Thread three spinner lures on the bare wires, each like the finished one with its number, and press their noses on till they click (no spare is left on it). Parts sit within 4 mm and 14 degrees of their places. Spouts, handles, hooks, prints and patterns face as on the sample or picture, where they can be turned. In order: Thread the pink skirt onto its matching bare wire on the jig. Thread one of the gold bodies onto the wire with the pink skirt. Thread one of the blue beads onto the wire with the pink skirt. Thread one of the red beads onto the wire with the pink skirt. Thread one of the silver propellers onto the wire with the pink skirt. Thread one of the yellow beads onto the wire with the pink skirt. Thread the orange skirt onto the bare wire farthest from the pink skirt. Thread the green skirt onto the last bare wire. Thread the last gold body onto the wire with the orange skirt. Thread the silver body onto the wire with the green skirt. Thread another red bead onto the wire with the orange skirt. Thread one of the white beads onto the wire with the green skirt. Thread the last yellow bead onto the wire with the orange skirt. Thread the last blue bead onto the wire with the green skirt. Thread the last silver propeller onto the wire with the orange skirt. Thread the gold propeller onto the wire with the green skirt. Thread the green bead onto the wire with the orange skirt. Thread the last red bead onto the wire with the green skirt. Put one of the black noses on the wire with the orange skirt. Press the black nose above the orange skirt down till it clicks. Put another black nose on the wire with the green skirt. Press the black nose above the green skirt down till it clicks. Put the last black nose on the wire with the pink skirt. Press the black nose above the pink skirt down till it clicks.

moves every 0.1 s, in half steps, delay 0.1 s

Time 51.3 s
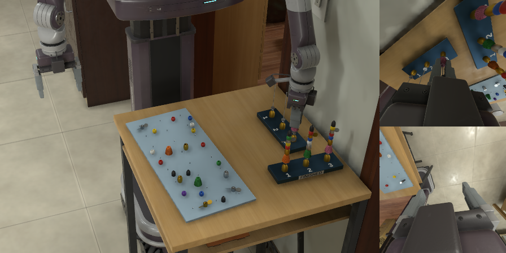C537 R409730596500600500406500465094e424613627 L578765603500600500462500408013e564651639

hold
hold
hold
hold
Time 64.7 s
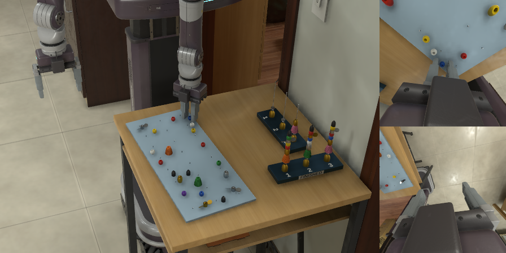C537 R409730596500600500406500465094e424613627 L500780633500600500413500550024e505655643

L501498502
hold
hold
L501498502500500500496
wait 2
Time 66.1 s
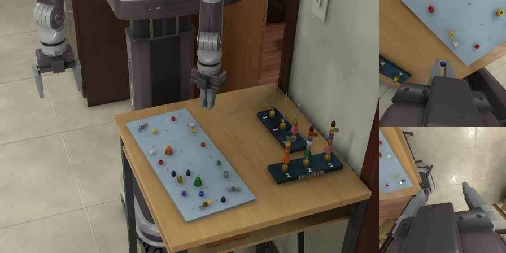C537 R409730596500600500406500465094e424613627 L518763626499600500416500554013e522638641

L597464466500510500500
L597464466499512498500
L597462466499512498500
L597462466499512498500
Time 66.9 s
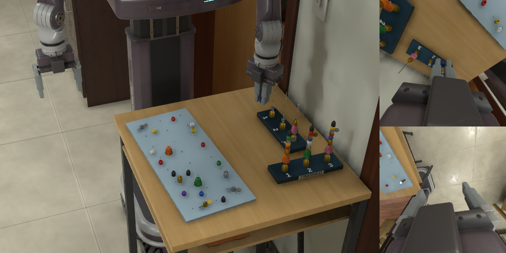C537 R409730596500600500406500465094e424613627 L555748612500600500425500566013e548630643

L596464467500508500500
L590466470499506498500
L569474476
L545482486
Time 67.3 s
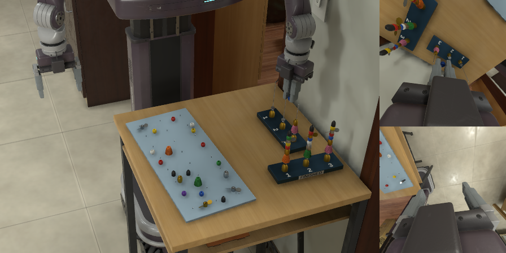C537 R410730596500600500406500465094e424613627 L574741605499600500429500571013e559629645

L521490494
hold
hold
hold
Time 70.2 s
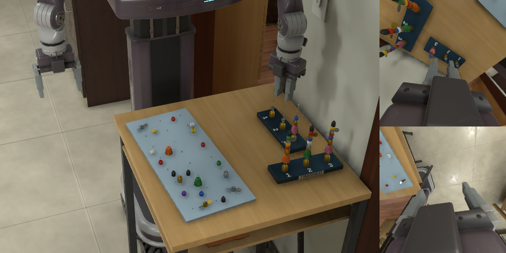C537 R409730596500600500406500465094e424613627 L565741608500600500430500571026e556627645

L401528534
L401528534
L399530535500502500500
L398530534
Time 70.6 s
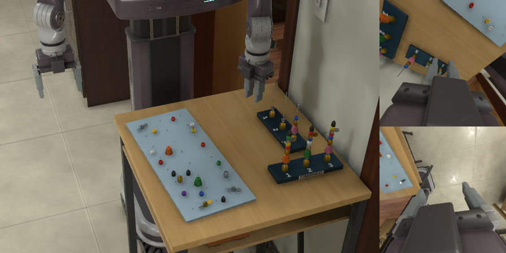C537 R409730596500600500406500465094e424613627 L541748615501600500430500572026e539628643

L398530534
L399530535499502503500
L401530534
L401532534501502502500
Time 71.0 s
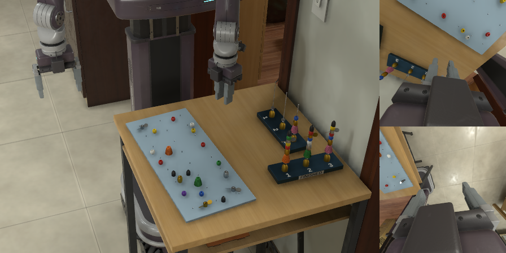C537 R409730596500600500406500465094e424613627 L520755622501600500431500573026e524632643

L398530534
L398530534
L400532533499502503500
L406540532
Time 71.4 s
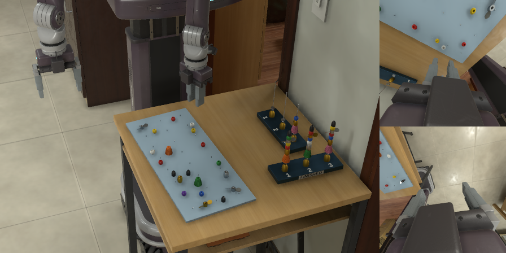C537 R409730596500600500406500465094e424613627 L499761628501600500432500573026e507638646

L418546528
L445544519
L472536512
L491522505
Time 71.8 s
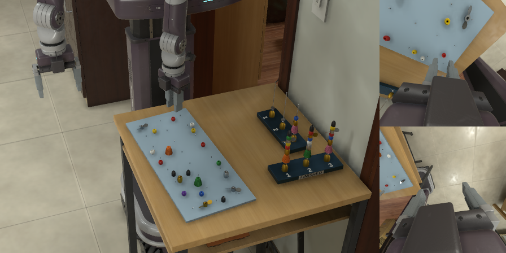C537 R409730596500600500406500465094e424613627 L486770632500600500432500573026e497647648

hold
hold
hold
L499508503
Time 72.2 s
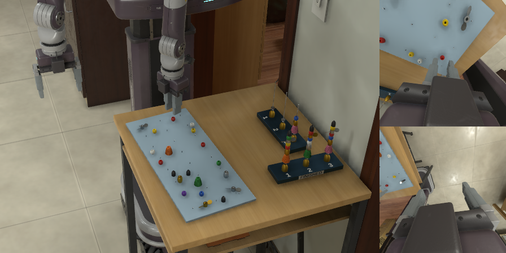C537 R409730596500600500406500465094e424613627 L486772632500600500432500573026e497648648

L501518502
L503530501
L503534501
L502528504
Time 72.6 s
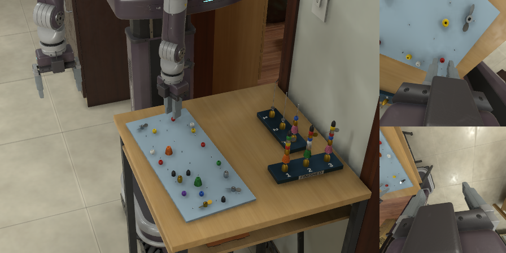C537 R409730596500600500406500465094e424613627 L486776632500600501432499573026e497652647

L502518504
hold
hold
L501498502
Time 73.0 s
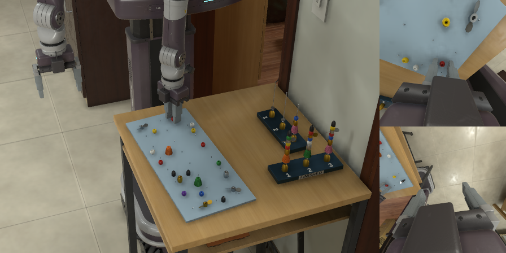C537 R409730596500600500406500465094e424613627 L486780632500600500432500573026e496656647

L501500502500500500484
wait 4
L501498502500500500497
L501498502500500500497
L501498502500500500505
hold
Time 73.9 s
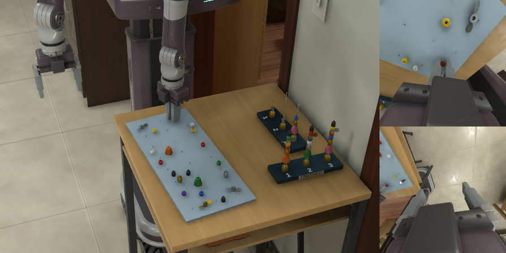C537 R409730596500600500406500465094e424613627 L486780632500600501432499573013e496656647

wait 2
L504482503
L509466500
L528446493
L551436485
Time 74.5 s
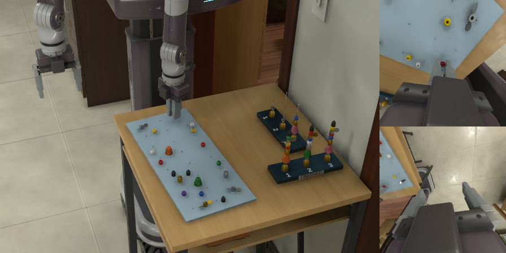C537 R409730596500600500406500465094e424613627 L487775631500600500432499574013e497653647

L575440480500502500500
L591454476
L598464473499504498500
L600468472
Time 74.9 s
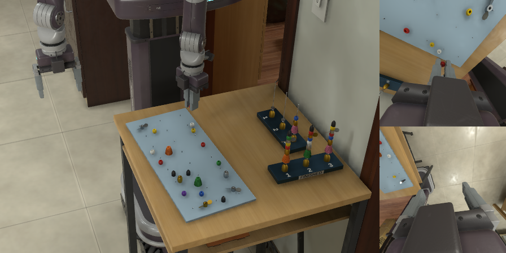C537 R409730596500600500406500465094e424613627 L503764626499600500433499574013e509641644

L600468472499504498500
L600466472
L600466472502504499500
L600468472
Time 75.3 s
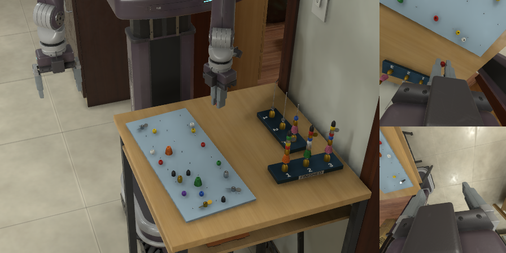C537 R409730596500600500406500465094e424613627 L524757620499600500435500576013e525635642

L602468471499504498500
L602466471
L601466474501504497500
L600466472
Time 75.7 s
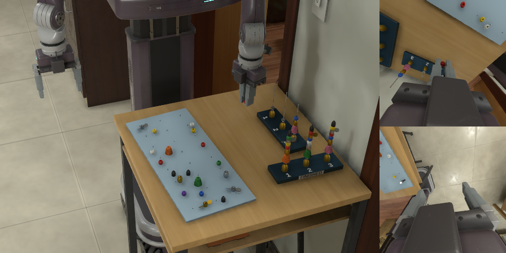C537 R409730596500600500406500465094e424613627 L544751614499600500437500578013e541631642

L600468472499504498500
L602468471
L600468472500502500500
L593470475502502499500
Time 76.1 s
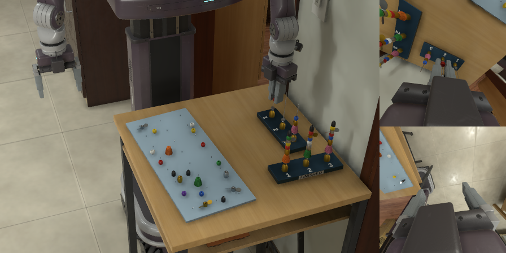C537 R409730596500600500406500465094e424613627 L565744607499600500439500579013e553629644

L571478482
L548484489
L522492495
R499498503 L507496501
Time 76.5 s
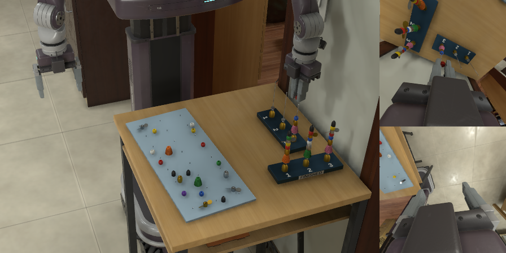C537 R410730596500600500406500465094e424613627 L578740603500600500439500579013e561630645

L501498502
hold
L501502502
L501514502
L501524502
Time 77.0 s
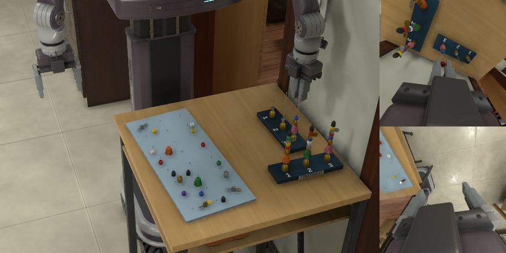C537 R409730596500600500406500465094e424613627 L578740603500600500439500580013e562630645

L501528502
L499526503
L499536503
L499548503
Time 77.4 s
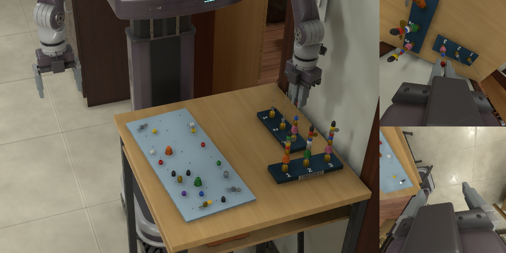C537 R409730596500600500406500465094e424613627 L578746603500600501439499580013e562635643

L501546502
L501534502498500501513
L499516503
hold
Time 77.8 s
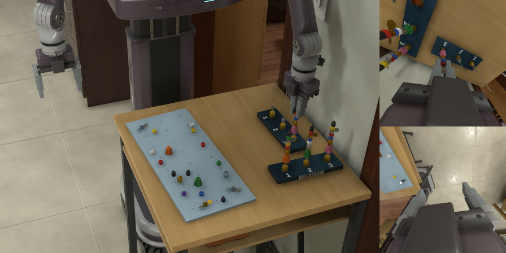C537 R409730596500600500406500465094e424613627 L578755603500600500439499580017e563642641

L501498502
hold
hold
hold
L496482500
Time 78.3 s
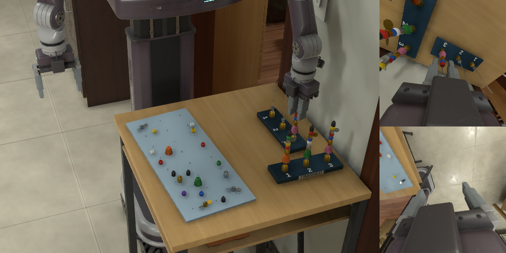C537 R409730596500600500406500465094e424613627 L578755603499600500439500580026e563643641

L487466496
L458468483
L430482473
L407498466
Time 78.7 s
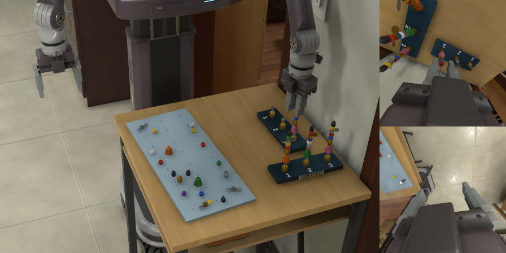C537 R409730596500600500406500465094e424613627 L574751601500600500439500579026e560639641

L396512467500498500500
L391520475
L391520483500496500500
L388522496
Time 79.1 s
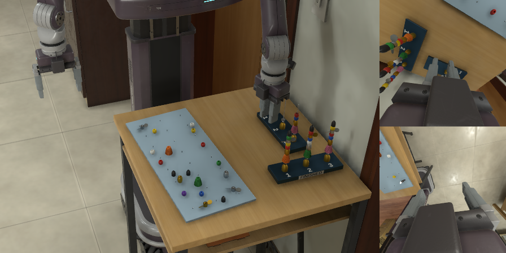C537 R409730596500600500406500465094e424613627 L553752594500600500439500579026e547641637

L387522503498498501500
L388522514498498501500
L390522522498496501497
L390522531
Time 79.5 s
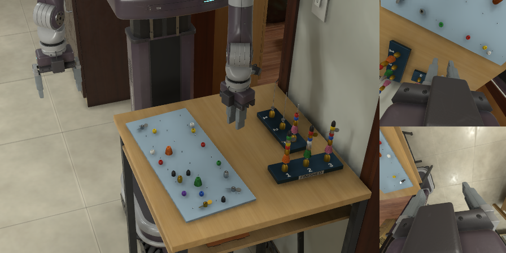C537 R409730596500600500406500465094e424613627 L530757594501600500437500578026e532644635

L393522536
L394520542501498502500
L396520548501496502500
L397522550
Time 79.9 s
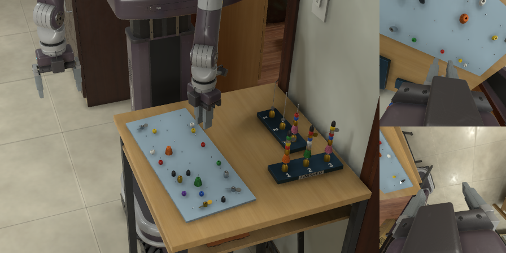C537 R409730596500600500406500465094e424613627 L504762602501600500435500576023e512647638

L397522550499498503500
L397522550499496503500
L397520550
L397520550
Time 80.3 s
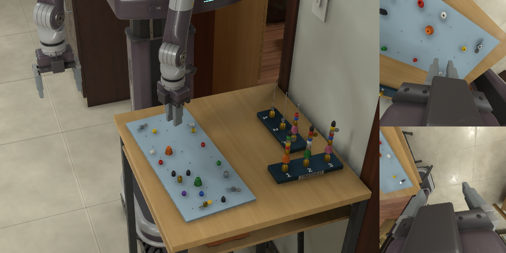C537 R409730596500600500406500465094e424613627 L485767611500600500434500575023e501650643

L404520546
L427516537
L452510524501498502500
L475504513
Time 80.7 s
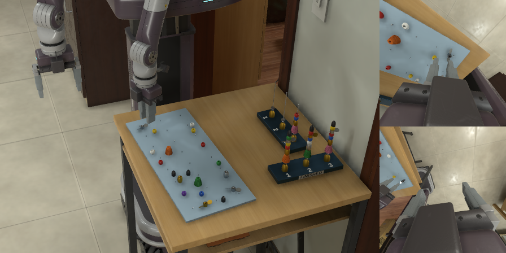C537 R409730596500600500406500465094e424613627 L464771620500600500433500574023e487656650

hold
hold
hold
hold
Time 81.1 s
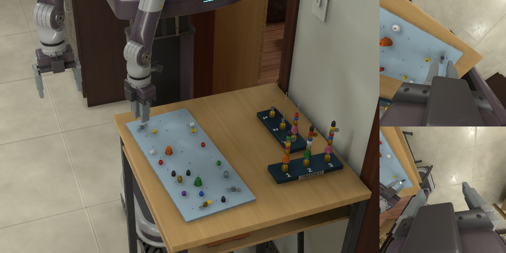C537 R409730596500600500406500465094e424613627 L462772621500600500433500574023e487657650

L502516504
L502532504
L501538502
L501530502
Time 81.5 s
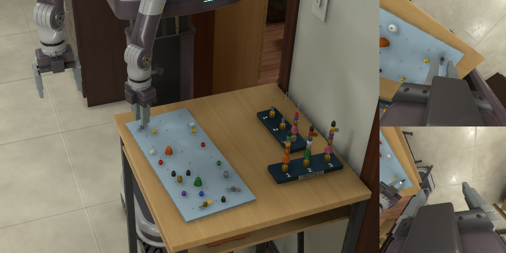C537 R409730596500600500406500465094e424613627 L462775621500600501433499574023e487660650

L501516502
hold
hold
L502498504497500499486
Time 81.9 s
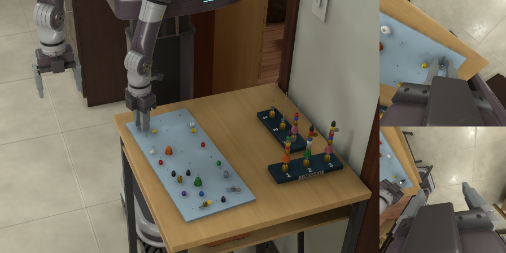C537 R409730596500600500406500465094e424613627 L462779621500600500433499574023e487664650

hold
L502498504500500500500
hold
hold
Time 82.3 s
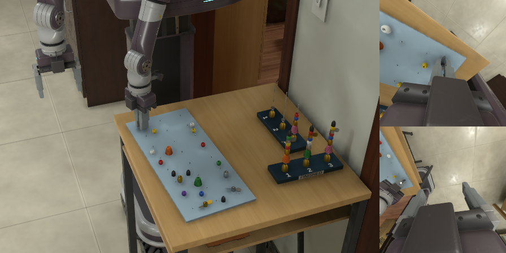C537 R409730596500600500406500465094e424613627 L462779621500600500433500574011e486664650

hold
L504480500
L511462499
L536440495500498500500
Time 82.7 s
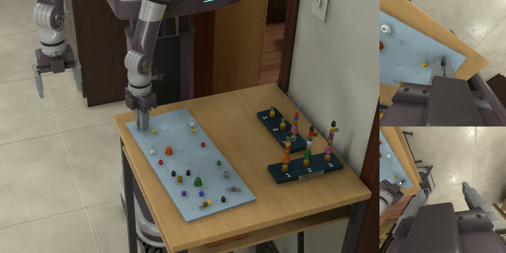C537 R409730596500600500406500465094e424613627 L462777621500600500433500574011e487660650

L563432493500494500500
L589440489500484500500
L604454488502474499500
L610462487502466499500
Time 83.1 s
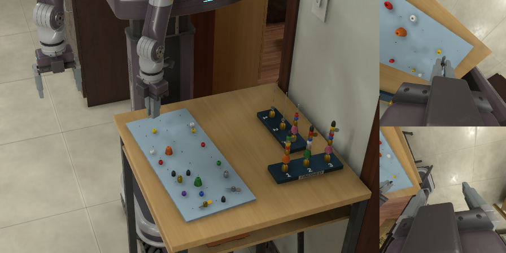C537 R409730596500600500406500465094e424613627 L474766619499600499429500570011e494649648

L610464487499462498500
L612464486499460498500
L612464486501460497500
L612464486502460499500
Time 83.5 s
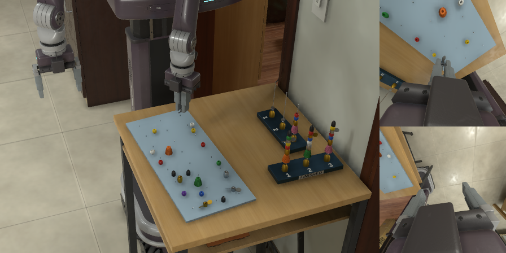C537 R409730596500600500406500465094e424613627 L497758616499600499413500550011e509639644

L612464486502460499500
L612464486501458497500
L612466486501458497500
L612466486499460498500
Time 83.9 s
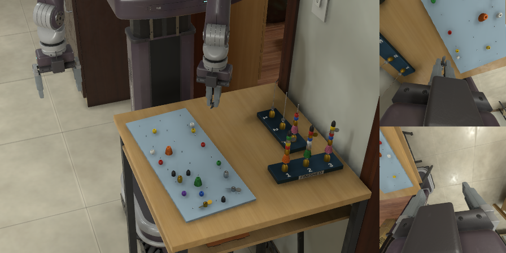C537 R409730596500600500406500465094e424613627 L520751612499600500403499522011e525632642

L614464485499460498500
L614464485499460498500
L614464485501460497500
L612464486501460497500
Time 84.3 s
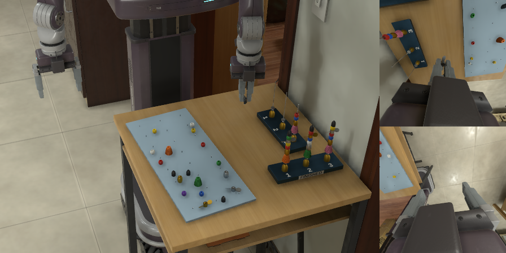C537 R409730596500600500406500465094e424613627 L543744609499600499400499494011e541627644

L612464486501462497500
L612466486500468500500
L605468487500476500500
L584474489499486498500
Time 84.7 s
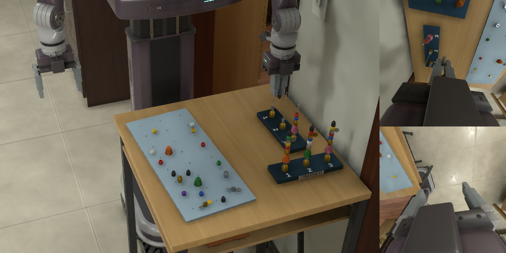C537 R409730596500600500406500465094e424613627 L568736605499600500406499466011e557625647

L555482494
L528490497
hold
hold
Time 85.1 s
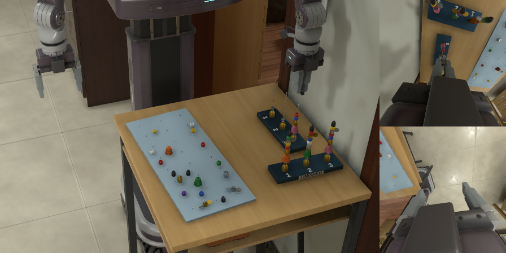C537 R410730596500600500406500465094e424613627 L578733603500600500407499462011e561625648

hold
L501512502
L501528502
L499540503
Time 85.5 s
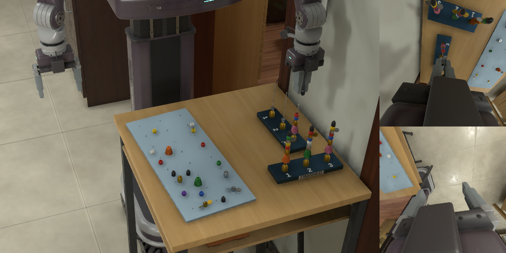C537 R409730596500600500406500465094e424613627 L578734603500600500407500462011e561626647

L501542502500500500500
L501536502
L500530504
L499530503
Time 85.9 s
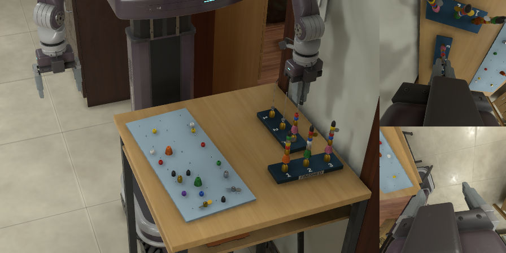C537 R409730596500600500406500465094e424613627 L578742603500600500407500462011e562632644

L499536503
L501534502
L501526502500500500515
L502514504
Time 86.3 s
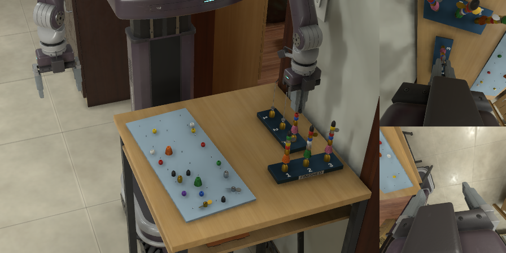C537 R409730596500600500406500465094e424613627 L578750603500600500407500462011e563639642

hold
hold
hold
hold
L501480502
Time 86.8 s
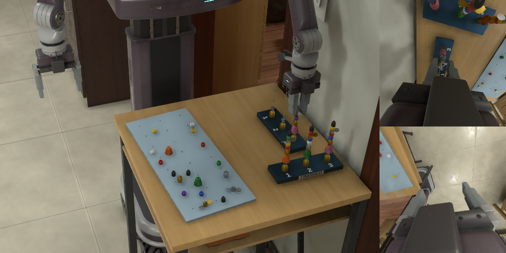C537 R409730596500600500406500465094e424613627 L578751603500600500407500462026e563639642

L498460501
L487436502
L471428505
L443448511500502500500
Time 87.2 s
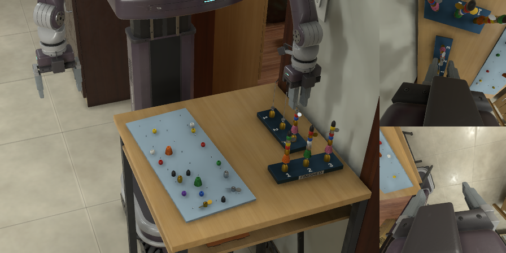C537 R409730596500600500406500465094e424613627 L577744603500600500407500462026e561633644

L417482513500504500500
L399510513500510500500
L392524512501514502500
L391532515501514502500
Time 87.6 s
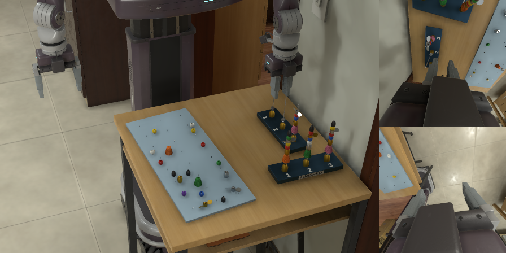C537 R409730596500600500406500465094e424613627 L562739605501600500406501466026e551626645

L392532517501514502500
L390532517499516503500
L389532516499516503497
L389532516498516501500
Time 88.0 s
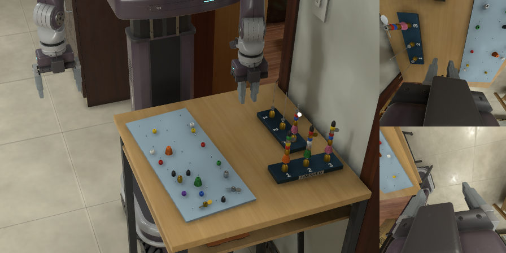C537 R409730596500600500406500465094e424613627 L538745608501600500403501476026e537629643

L389532516500516500500
L391532515501518502500
L391532515499518503500
L391532515499516503500
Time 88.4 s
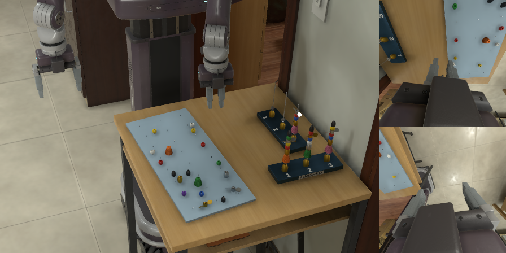C537 R409730596500600500406500465094e424613627 L515752610501600500401501488023e521634642

L389532516499516503500
L389532516499516503500
L391534515499516503500
Re500502500 L396540512499512503500e429550507
